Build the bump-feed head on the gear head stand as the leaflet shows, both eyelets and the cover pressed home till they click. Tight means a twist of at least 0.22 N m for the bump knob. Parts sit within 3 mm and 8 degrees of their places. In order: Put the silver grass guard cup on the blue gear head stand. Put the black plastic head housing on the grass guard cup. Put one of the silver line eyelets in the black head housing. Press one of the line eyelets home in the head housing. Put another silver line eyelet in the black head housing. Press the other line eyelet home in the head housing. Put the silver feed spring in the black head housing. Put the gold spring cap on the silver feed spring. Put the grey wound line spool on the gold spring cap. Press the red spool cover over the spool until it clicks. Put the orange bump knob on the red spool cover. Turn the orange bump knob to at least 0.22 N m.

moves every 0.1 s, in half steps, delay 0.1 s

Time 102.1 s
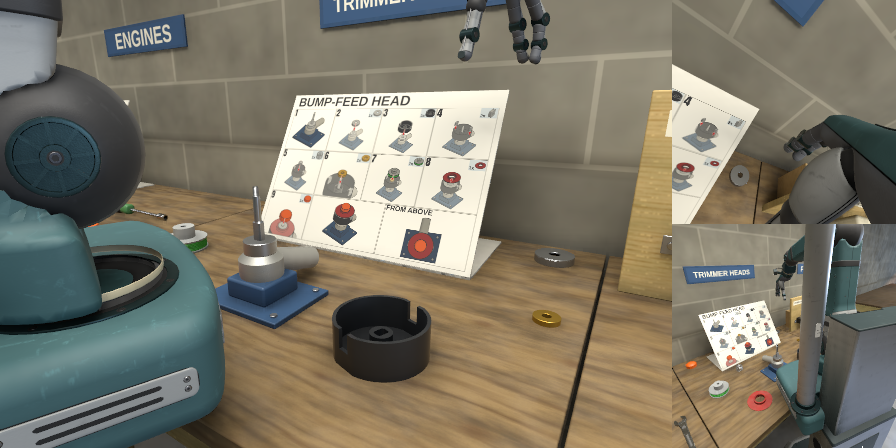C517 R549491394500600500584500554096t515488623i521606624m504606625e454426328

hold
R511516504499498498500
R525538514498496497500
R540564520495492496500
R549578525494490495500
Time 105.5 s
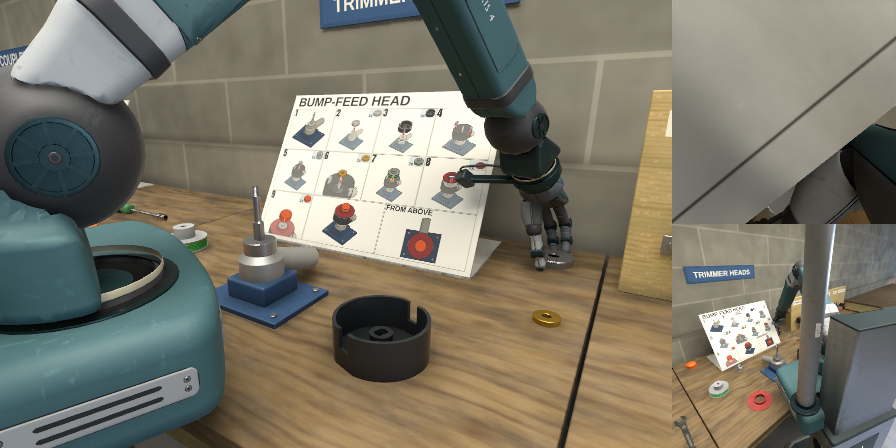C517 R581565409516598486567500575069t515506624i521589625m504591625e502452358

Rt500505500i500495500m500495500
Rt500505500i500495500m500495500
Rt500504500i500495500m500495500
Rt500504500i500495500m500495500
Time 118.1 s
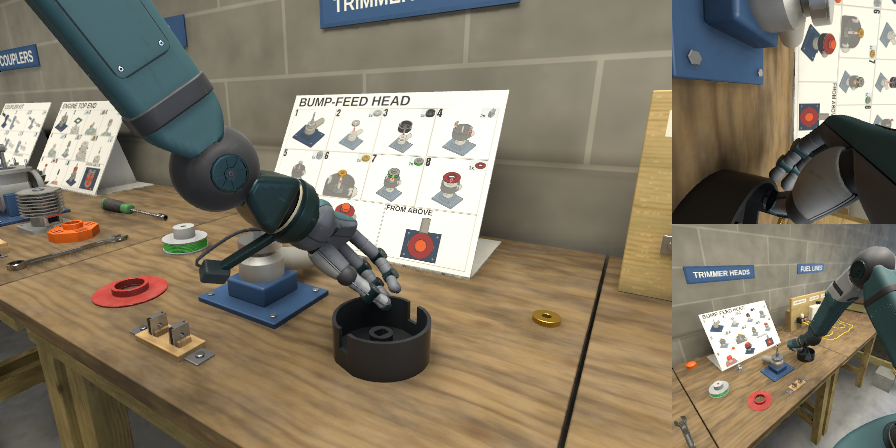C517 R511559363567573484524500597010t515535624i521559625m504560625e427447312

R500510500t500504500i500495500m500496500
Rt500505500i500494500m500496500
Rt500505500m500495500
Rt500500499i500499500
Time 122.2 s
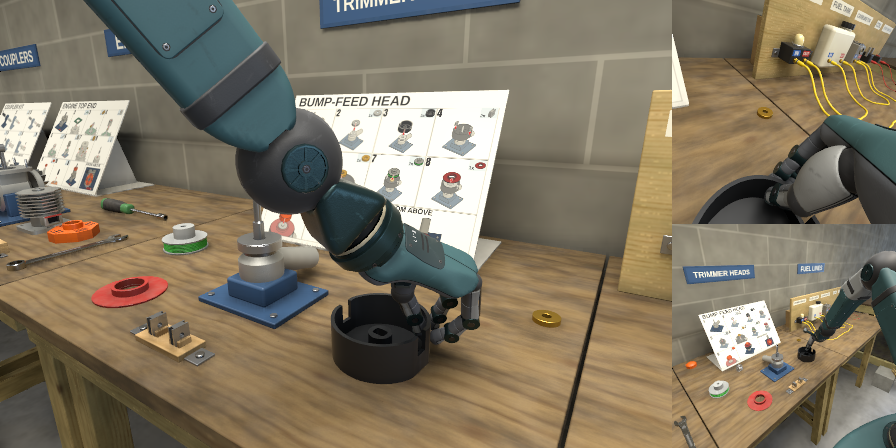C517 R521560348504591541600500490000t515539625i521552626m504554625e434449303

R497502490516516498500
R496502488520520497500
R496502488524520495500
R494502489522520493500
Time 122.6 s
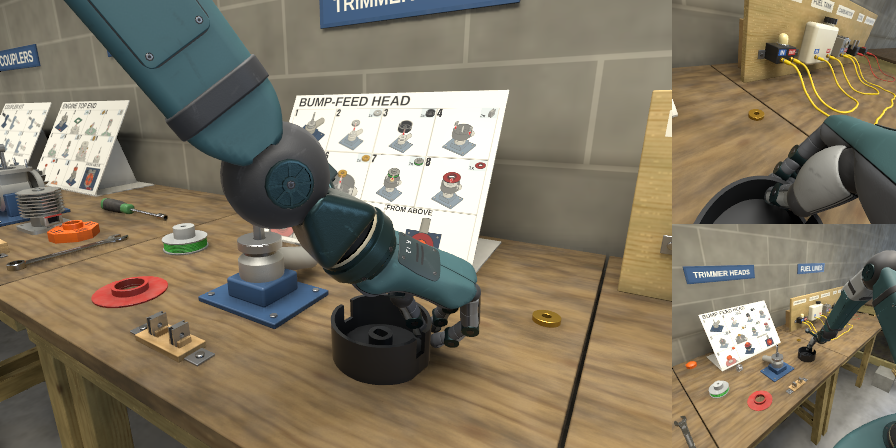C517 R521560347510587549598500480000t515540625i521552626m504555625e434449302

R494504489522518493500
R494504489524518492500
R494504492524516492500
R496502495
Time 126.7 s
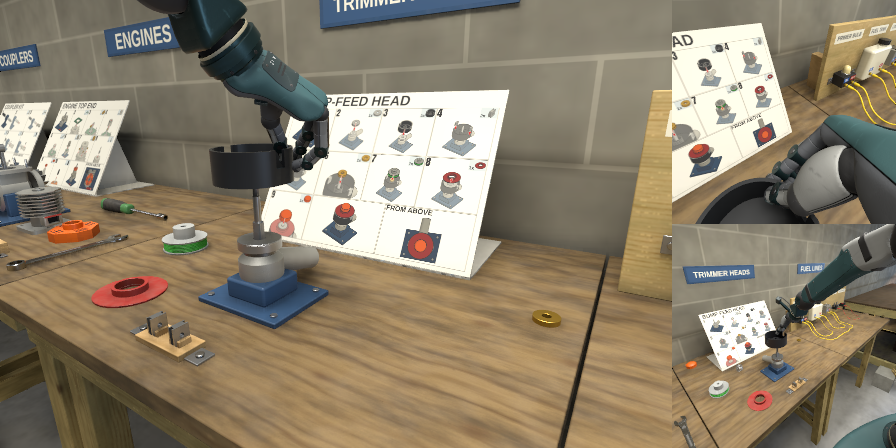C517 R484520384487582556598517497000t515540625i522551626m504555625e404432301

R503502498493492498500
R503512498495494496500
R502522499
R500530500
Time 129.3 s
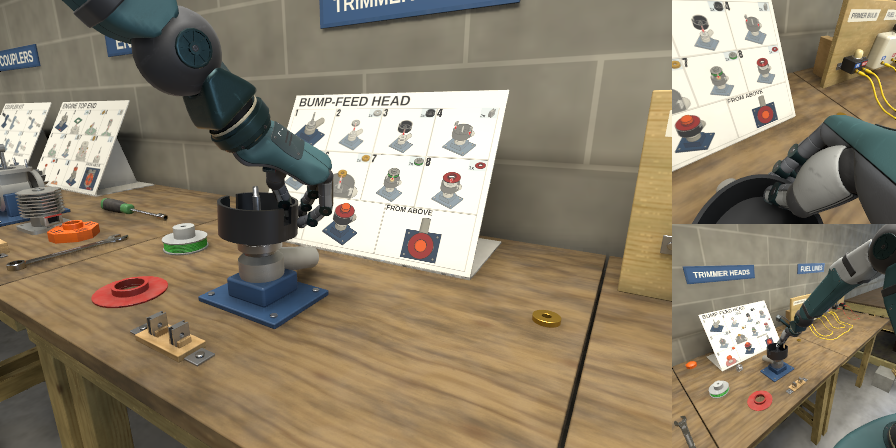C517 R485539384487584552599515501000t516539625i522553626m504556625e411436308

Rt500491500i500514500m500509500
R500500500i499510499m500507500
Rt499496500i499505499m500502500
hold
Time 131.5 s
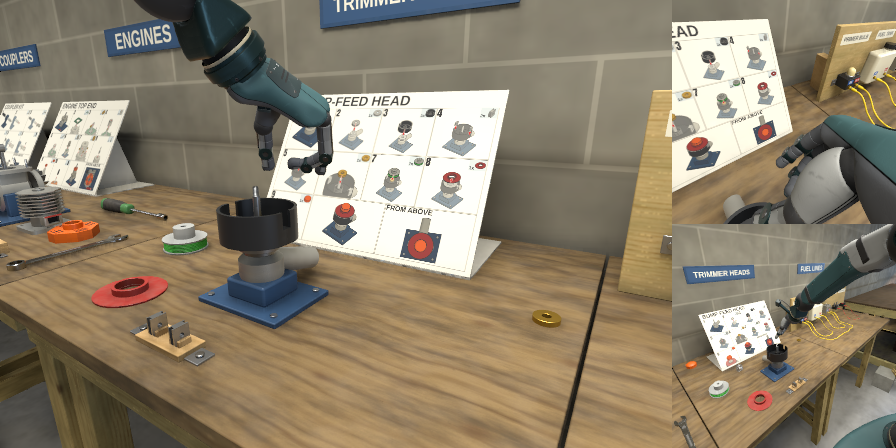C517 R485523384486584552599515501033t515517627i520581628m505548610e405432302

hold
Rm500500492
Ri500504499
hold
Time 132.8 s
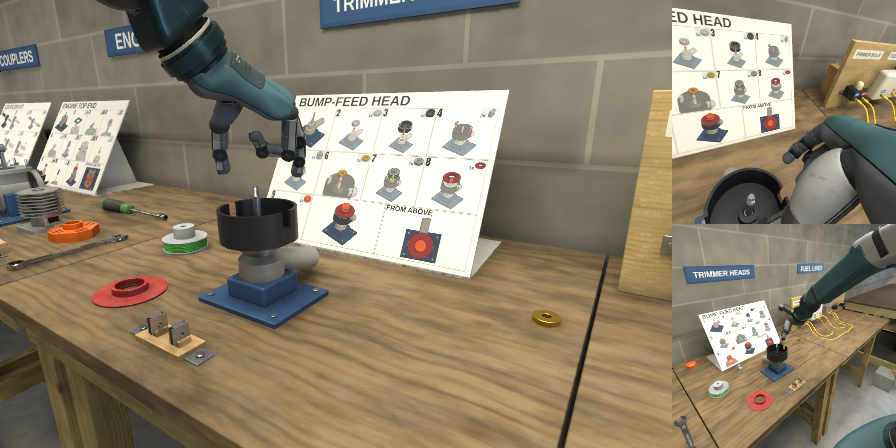C517 R474522376486590541598507518045t515506625i515589626m506543575e397429296

R438516467482470489500t500506500i499488500
R442524469482470489500t500503500
R444530469483468488500t500502500i500495500
R446536471483468488500
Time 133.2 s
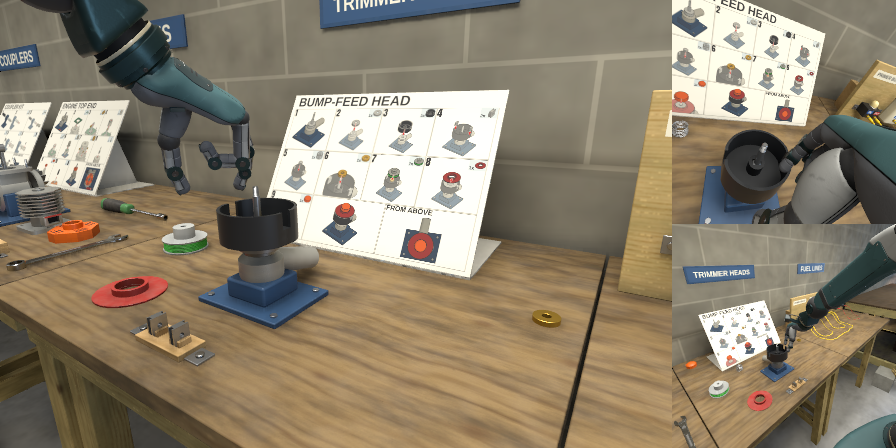C517 R461526368488596526592502538029t515516625i515577626m506543575e390427290

R451542475483468488500t500503500
R456550478483468488500i500495499m500500499
R462558483485468486500t501500500i500499500
R468562487485468486500t500501500
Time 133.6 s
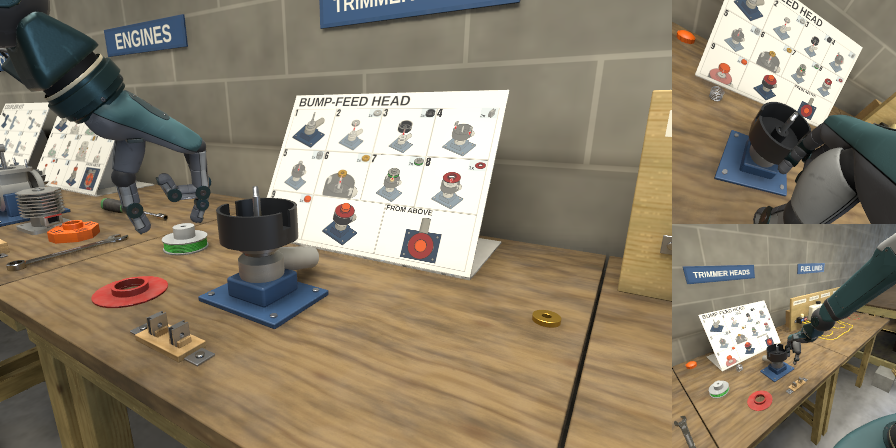C517 R452535362493599512581499559026t515518625i515574625m506543574e387426288

R476566491485468486500m500500501
R482568493485470486500
R488564497486472488500
R492554499488478491500
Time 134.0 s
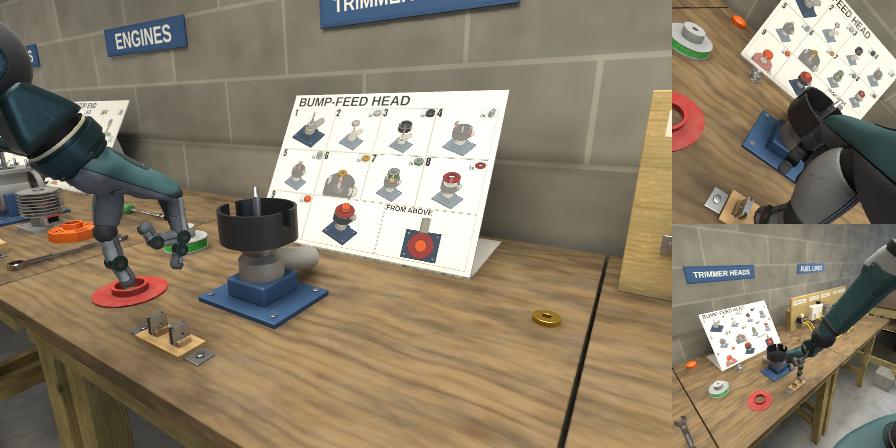C517 R447548359502600500565499576025t515519625i515574626m506543574e392428294

R496532501494486495500
R497512500
hold
hold
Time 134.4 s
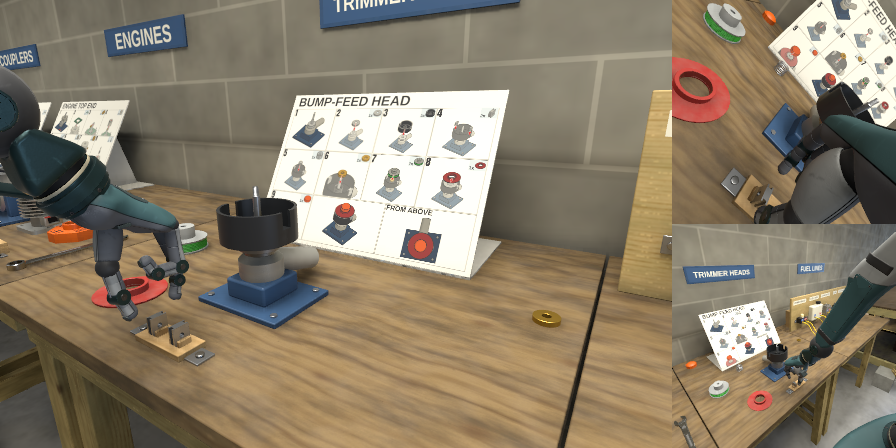C517 R446556359507600495557500582025t515519625i515574626m506543575e397430299

R501510502t500506500i500494500
R500518500500500500500
R500522500t500506500i500494500
R500520500t500505500i500494500
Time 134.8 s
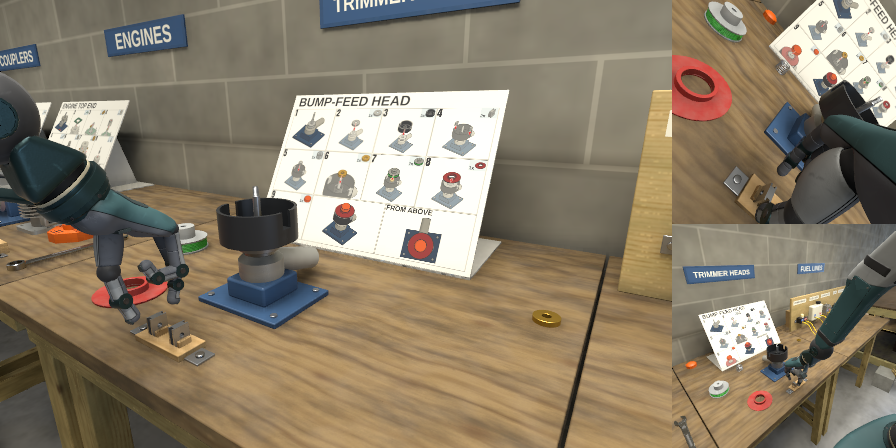C517 R446557359507600495557500582021t515521625i515572626m506543575e398430301

Rt500505500i500494500
R500504500t500505500i500494500
Rt500505500i500493500
Rt500505500i500493500
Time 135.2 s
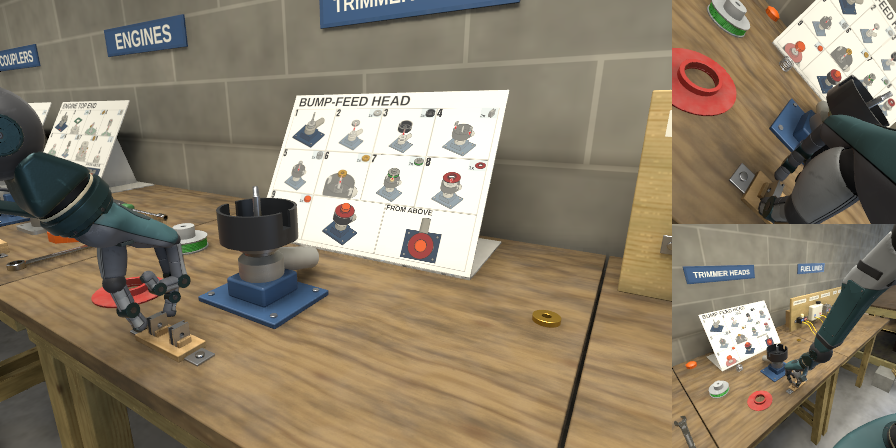C517 R446560359507600495557500582010t515529625i516564626m506543575e400431303

Rt500502499i500497499
Rt500507498i501493498m500500498
Rt501512496i502489495m500500497
Rt501515495i502487495
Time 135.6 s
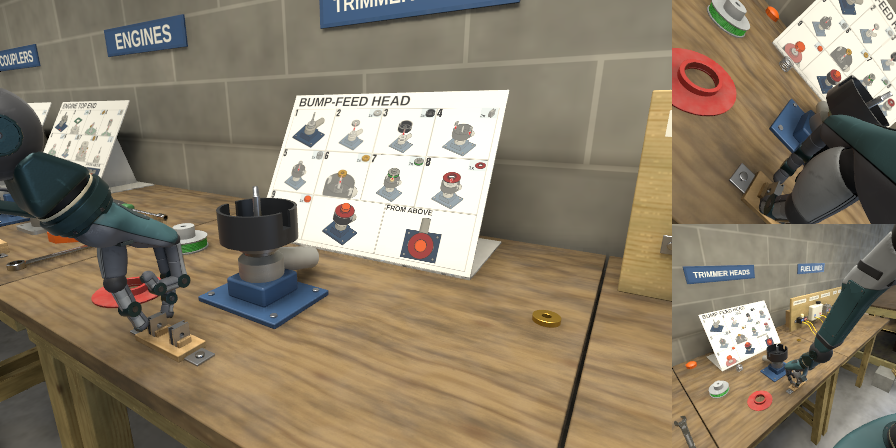C517 R446560359507600495557500582008t515530625i515561626m506543575e400431303

R500496500t501514496m500500497
R498478504t501514496i502486496m500500497
R494456512500498500500m500500497
R497436532501494502500m500500497
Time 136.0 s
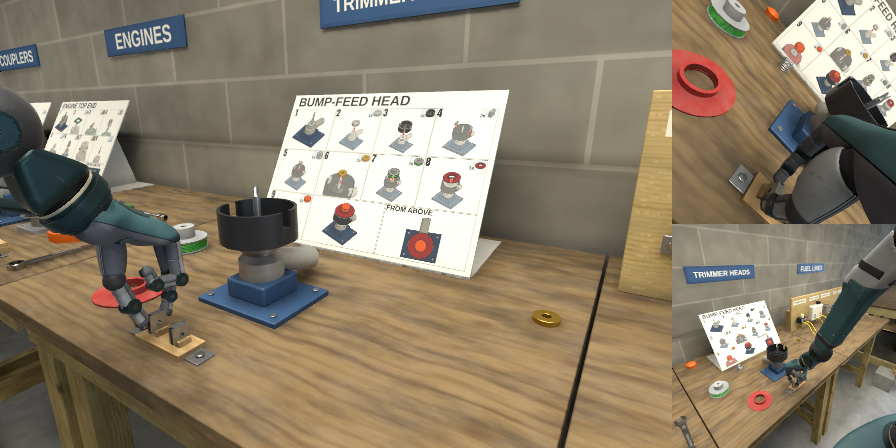C517 R446559359507600495557500582006t515531624i515560625m506544571e399430302

R504424555501494502500
R513420570501494502500m500500497
R521422577501496502500
R529426578502498503500m500500497
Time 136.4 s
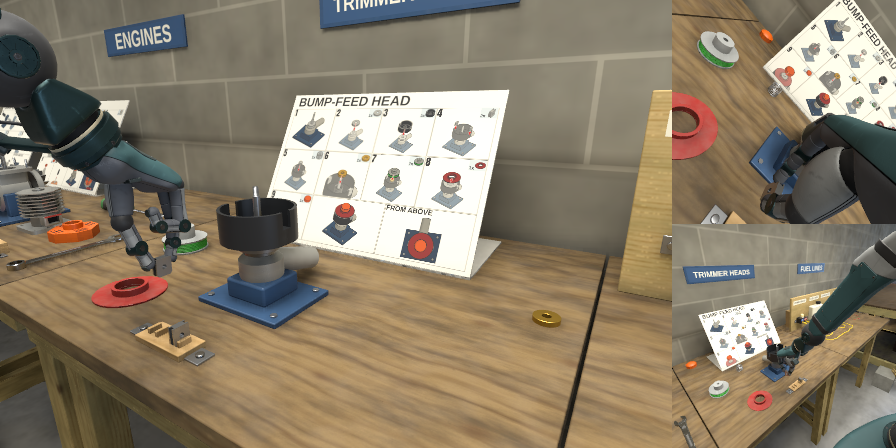C517 R446544369507600496553500585006t515531624i515560626m506544568e393428297

R536432578
R547444575501502502500m500500497
R555458566501504502500
R554484542501506502500
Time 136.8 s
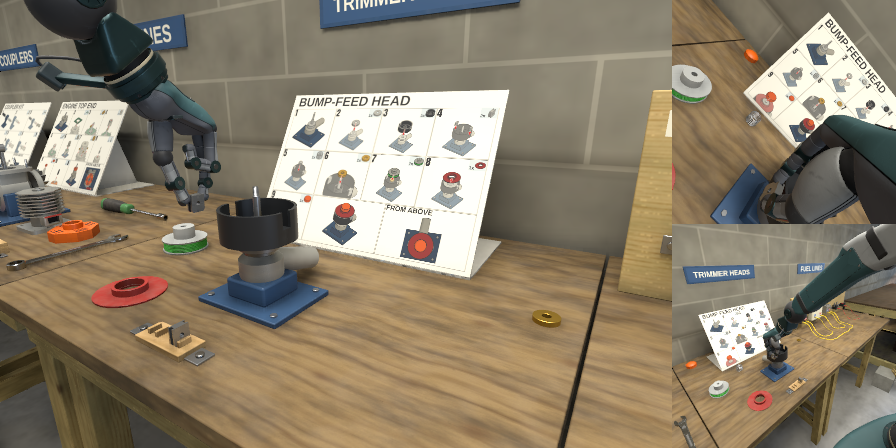C517 R454530385505600497553500585006t515531624i515560626m506544565e395429301

R545506516503508500500m500501499
R526510501
R510504497
hold
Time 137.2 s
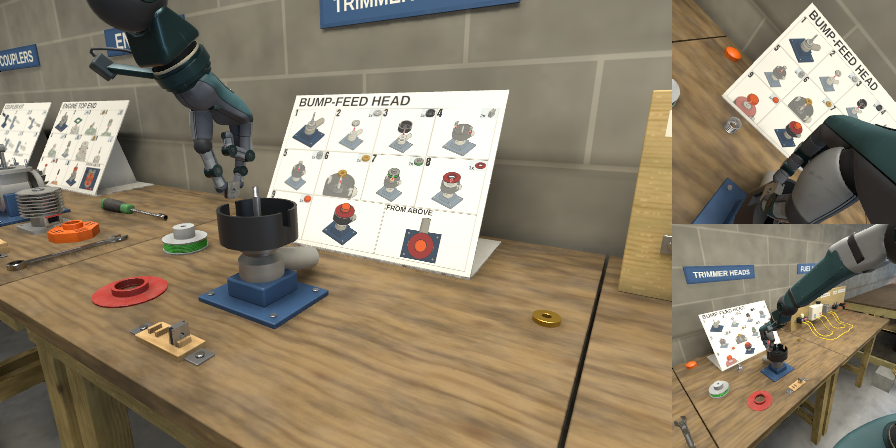C517 R462529391504600497556500583007t515531624i515560626m506544563e400432306

hold
R499502498502500499500
R496504498503500498500
R496508498
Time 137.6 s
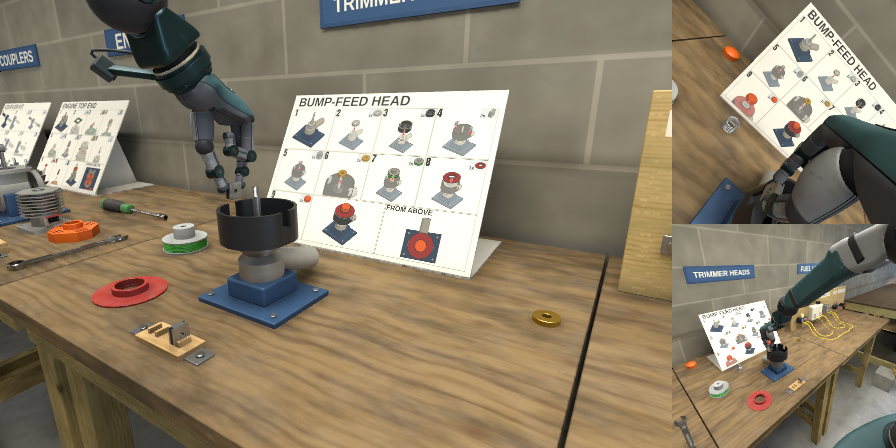C517 R463529390505600498557499582007t515531624i515560626m506545563e400432306

R497510500
R497512500
R498510501
R500510500
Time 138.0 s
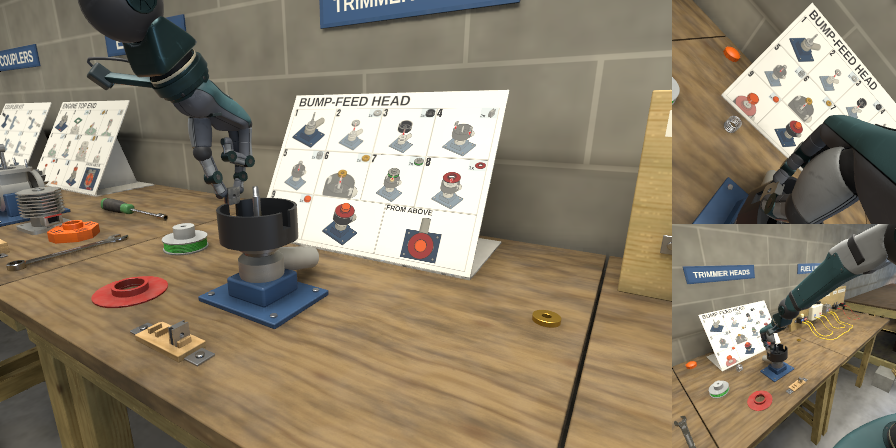C517 R462531390505600499557498582007t515531624i515560626m506545563e400432306

R500508500
hold
hold
R500500500
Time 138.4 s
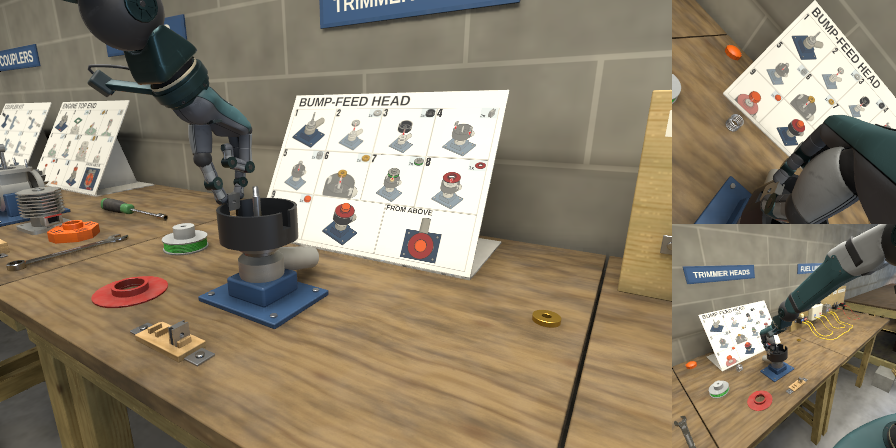C517 R462533390505600499557498582007t515531624i515560626m506545563e401432307

hold
Rt501511497i502490496
Rt500504499i500496499
Rt500499500i500501500
Rt500497500i500503500
Rt500495500i500505500
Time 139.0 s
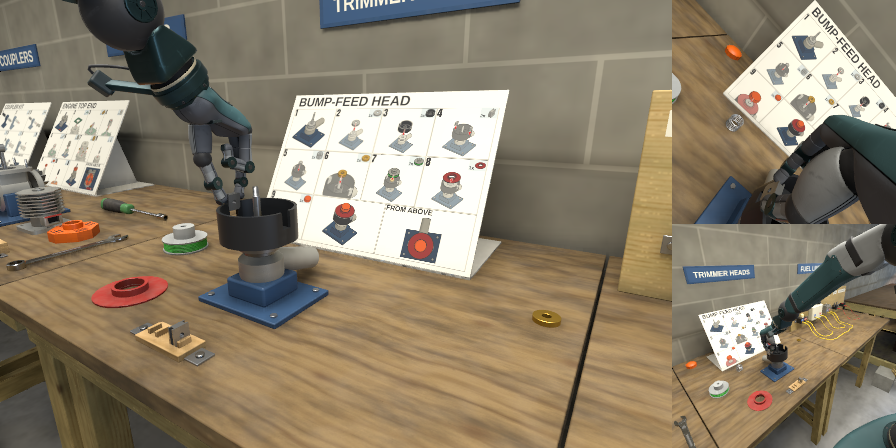C517 R462533390505600499557498582008t515530624i515562626m506545563e401432307

Rt500494500i499508500m500499505
Rt500497500i499505500m500499504
Rt500499500m500499508
R500498500t500501500
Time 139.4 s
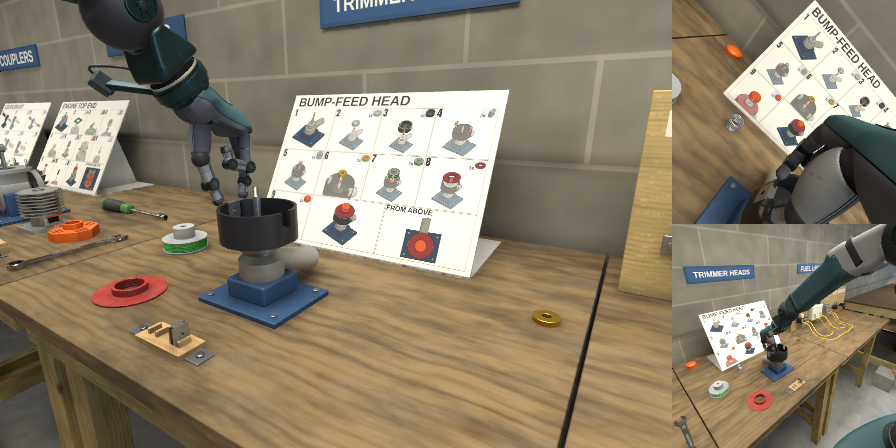C517 R462533390505600499557498582017t515524624i515569626m506544566e401432307

R500488500i500499500
R499478498m500500502
R493480490m500500502
R487490482m500500502
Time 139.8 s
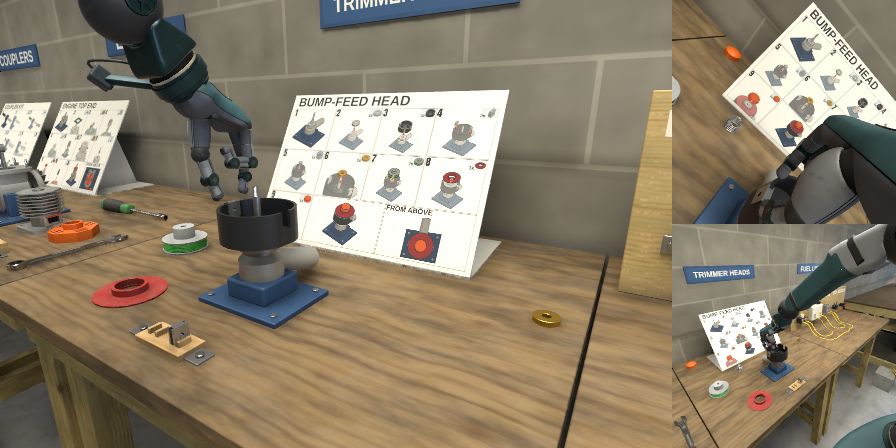C517 R462530390505600499557498582016t515525624i515569626m507543571e400432306

R486502478m500500502
R488508481
R493516490
R498520497
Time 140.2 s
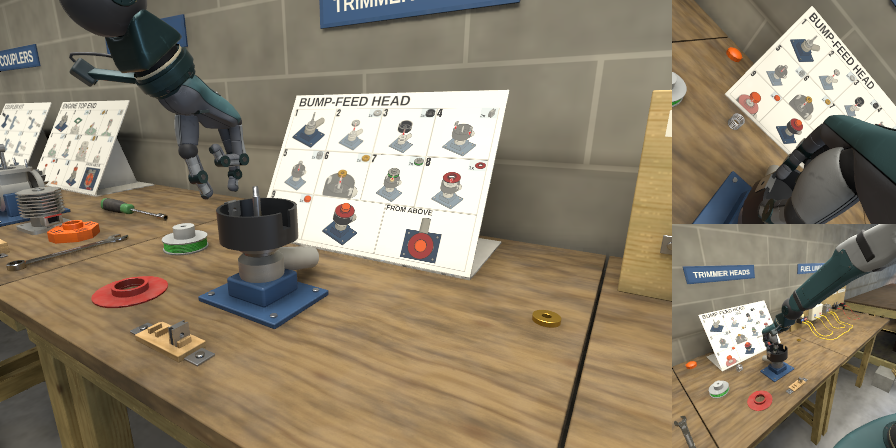C517 R460530386505600499557498582015t515525624i515568626m507543573e398430303

R500522500
R500520500
R499520498
R500524497
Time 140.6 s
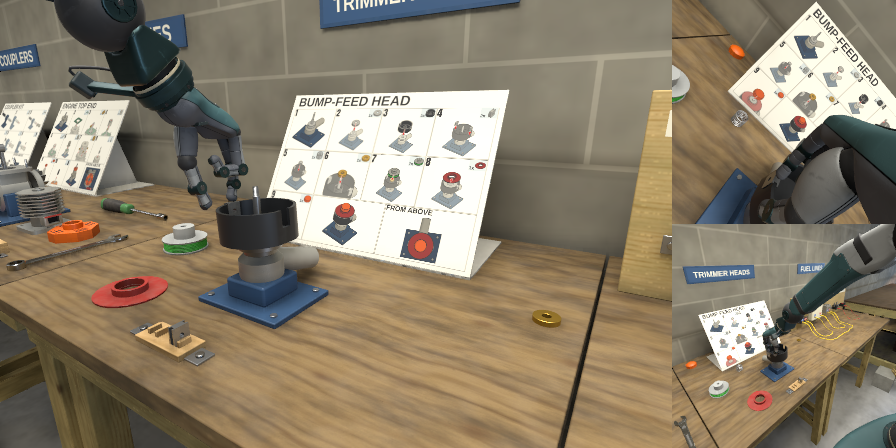C517 R459533386506600500557497582015t515525624i515567626m507543574e399431304

Ri500501500
R500518497
R499504496
R500484497
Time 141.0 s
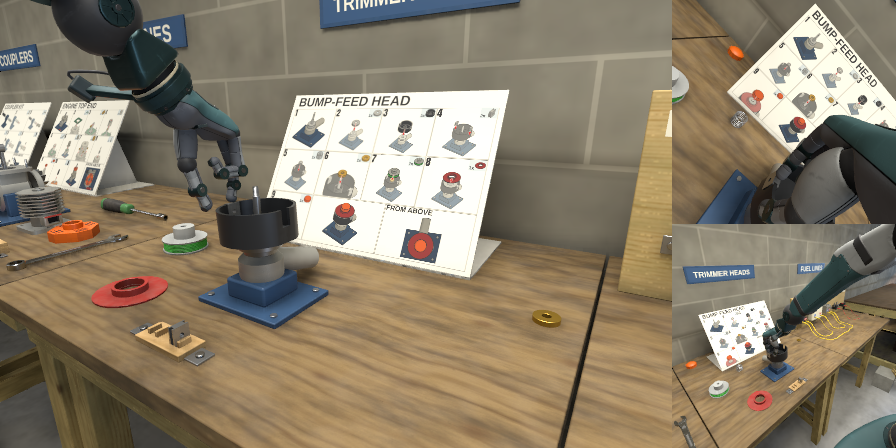C517 R459534387507600501557496582015t515525624i515567625m507543574e399431304

R500462497i500502500
R502448499i500501500
R499464498i500499500
R500486500i500499500
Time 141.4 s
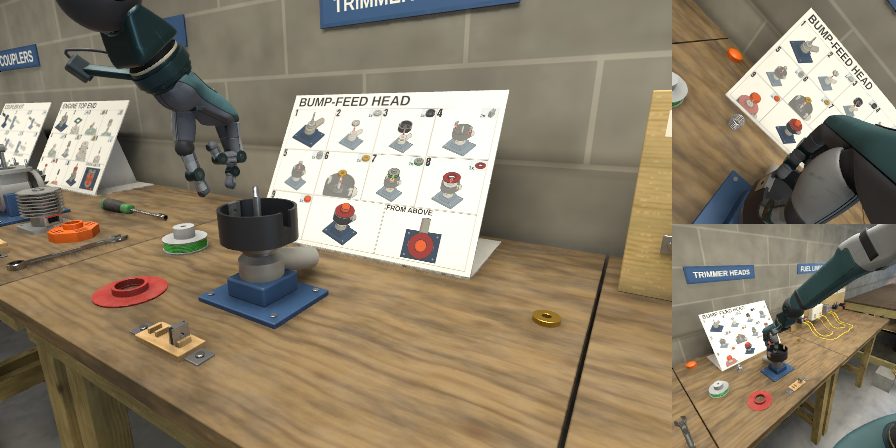C517 R459527386506600499557497582016t515525624i515569625m507543574e396430301

hold
hold
R496496475499500498500t500494500i500506500
R491494449498500497500
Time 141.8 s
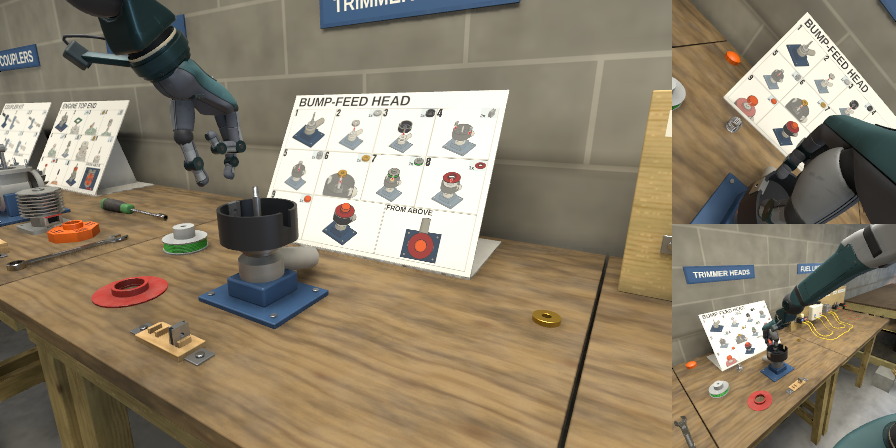C517 R459525386505600499557498582015t515525624i515568625m507543574e396430300

R486504425498502497500
R485522414496502495500
R487542412495502496500i500501500
R489556418495502496500
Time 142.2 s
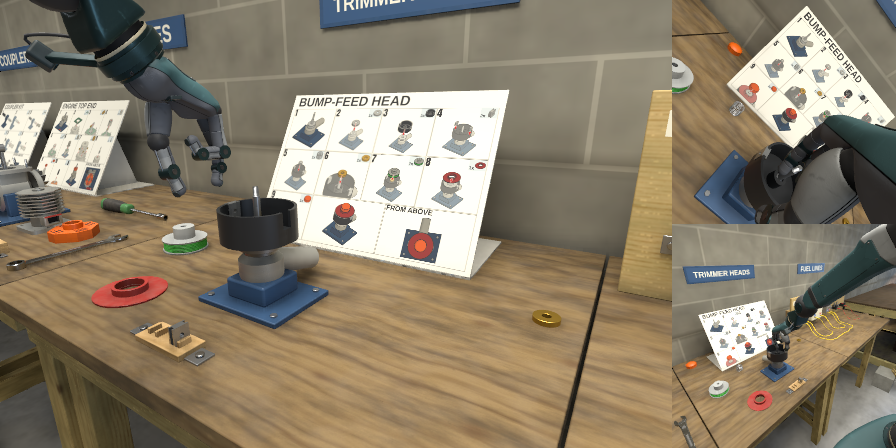C517 R457527373508600497557497582024t515520624i515574625m507543574e390427292

R491570429495500496500
R493578440494500495500
R493582455495498496500
R496582468495496496500
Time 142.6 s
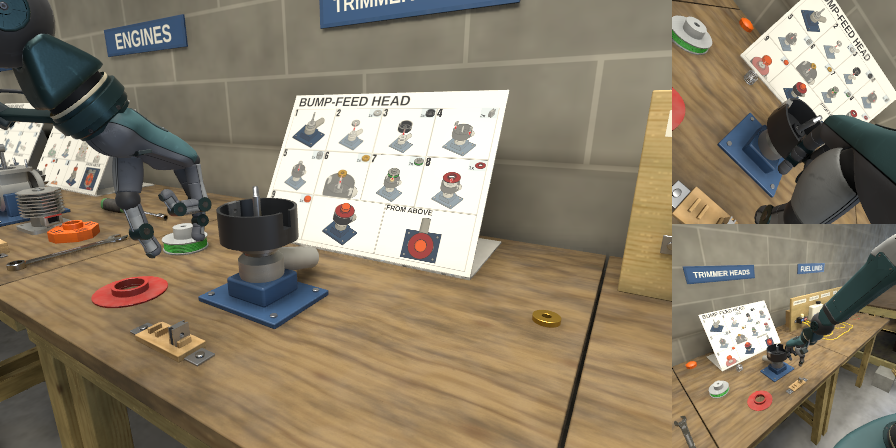C517 R454540358512599494558498582024t515519624i515574625m507543574e390427290

R500570483495496496500
R501552492496496498500
R500528497
hold
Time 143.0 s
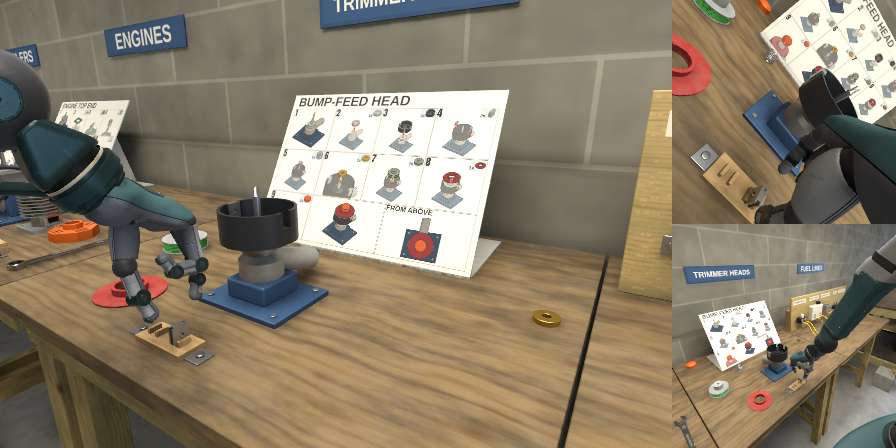C517 R454554353514599491556500583024t515519624i515574625m507543574e398429298

hold
hold
R500510500501502502500t500505500i500495500
R500518500501504502500
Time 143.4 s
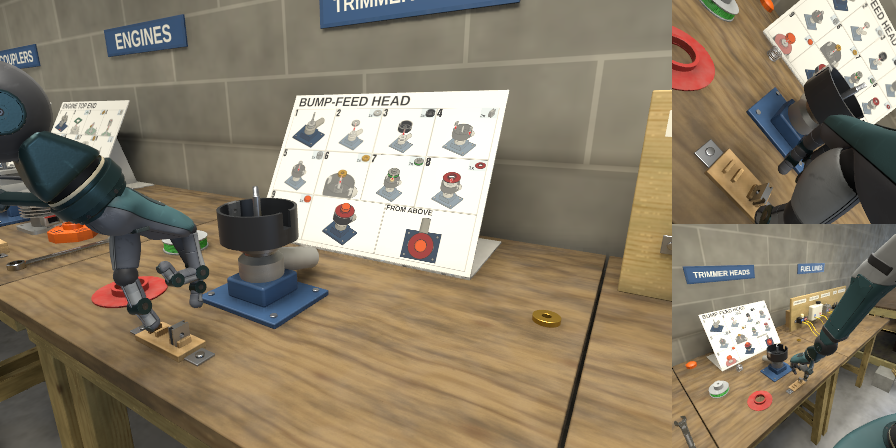C517 R454556353514599491555500583024t515519624i515574625m507543574e399430299

R500522500t500505500i500495500
R500518500t500504500i500495500
R500512500t500504500i500495500
Rt500504500i500495500
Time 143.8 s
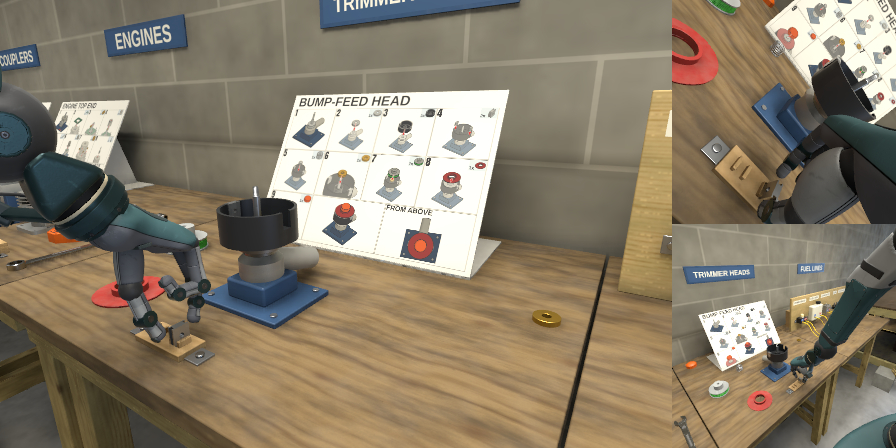C517 R454560353513599491557500582015t515525624i515568625m507543574e402431301

Rt500504500i500495500
Rt500504500i500495500
Rt500504500i500495500
Rt500505500i501494500
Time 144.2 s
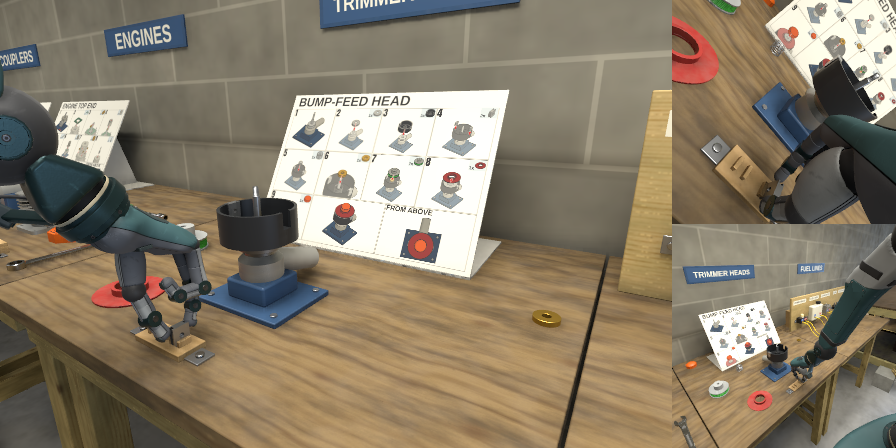C517 R454560353513599491557500582009t515529624i515563626m507543574e402431302

Rt501504499i501495499
Rt501509497i502491496m500500498
Ri501492497
Rt500503500i500498500m500500499
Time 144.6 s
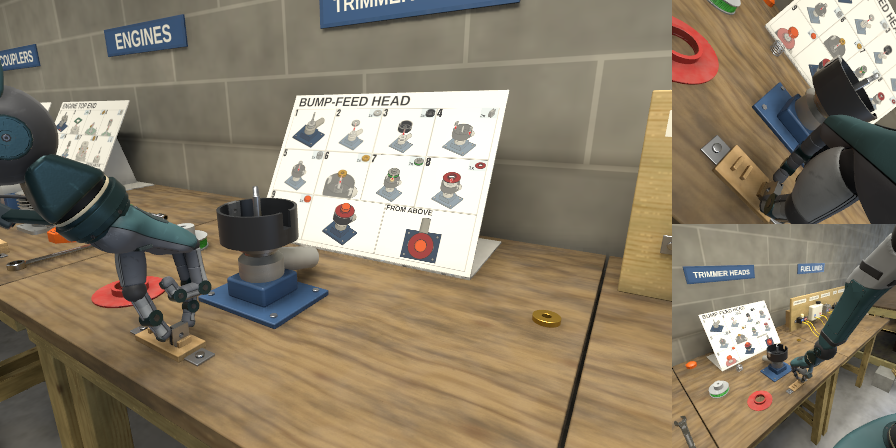C517 R454560353513599491557500582007t515530624i516561625m507543573e402431302

Rt500498501i500502501m500500501
Rt500496501i500504501
Rt500494500i499505500
Rt500487499i499514499m500500501
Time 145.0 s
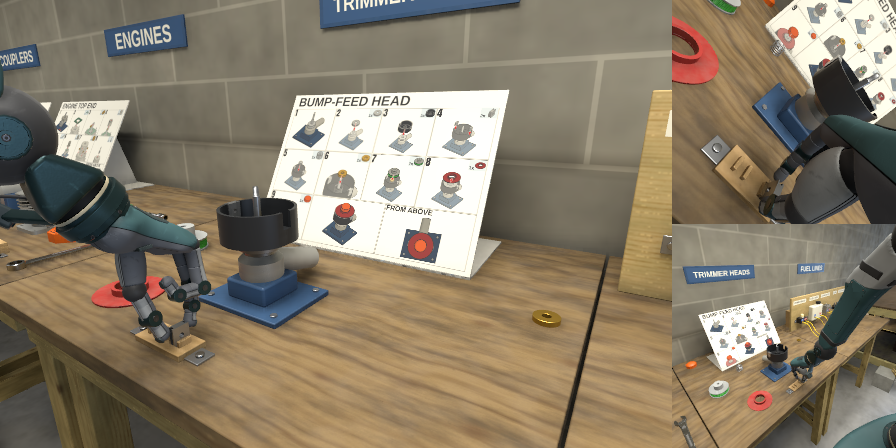C517 R454560353513599491557500582011t515528625i516564626m507543573e402431302

Rt500491499i500511499
Rt500495499i500507499
hold
hold
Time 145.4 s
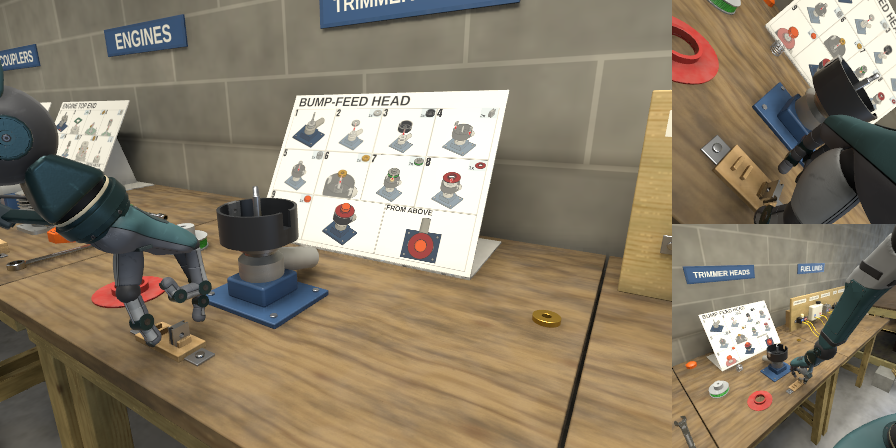C517 R454560353513599491557500582025t515519624i515575625m507543574e402431302

R500498500
R500488500
R500476500
R500472500
R500478500
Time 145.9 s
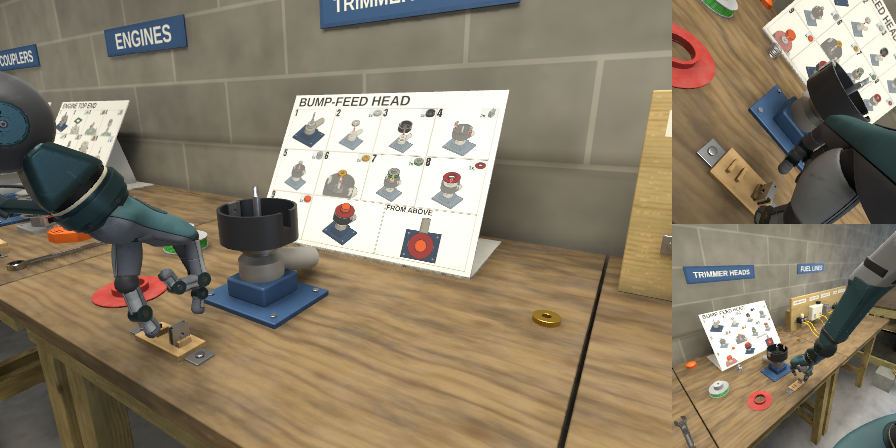C517 R454557353513599491557500582025t515519624i515574625m507543574e401430300

R500486500
hold
hold
hold
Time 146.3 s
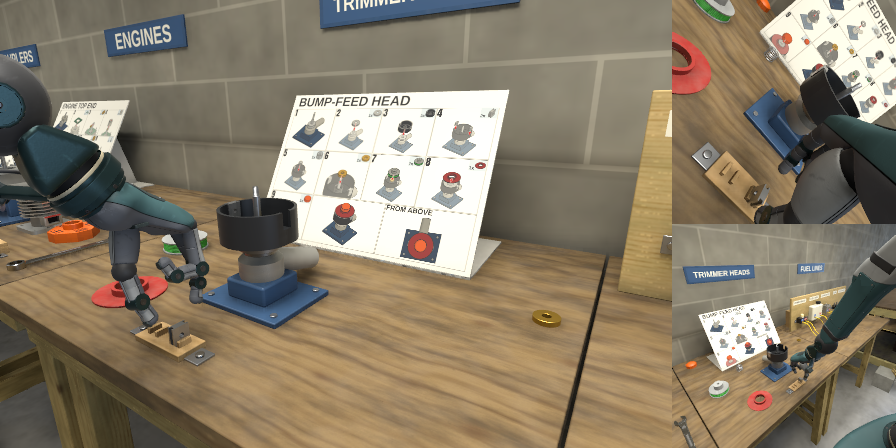C517 R454555353513599491557500582025t515519624i515574625m507543574e398429298

R500504500500500500500
R500508500
hold
hold
hold
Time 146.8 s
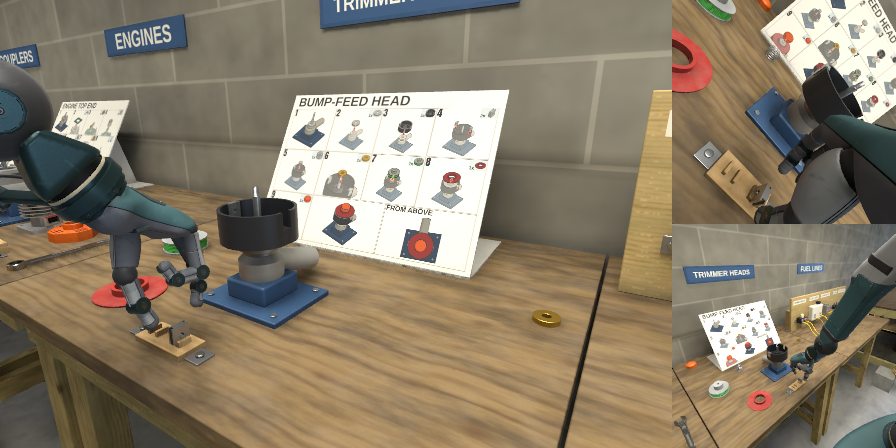C517 R454556353513599491557500582025t515519624i515574625m507543574e399430299

R500510500t500505500i500496500
R500520500
R500524500i500496500
R500518500t500503500i500496500
